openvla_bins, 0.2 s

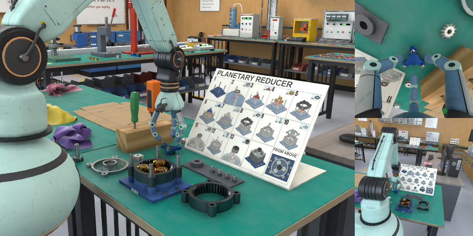R -25 58 1212, 0 96 27, -70 -19 69, 54, tips 0 -36 147, 30 17 147, -31 17 147. Base. Camera 452, 0 -96 -27

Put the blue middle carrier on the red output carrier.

129 133 132 128 124 127 98 128 128 128 128 128 128 128 128 128 128 128 128
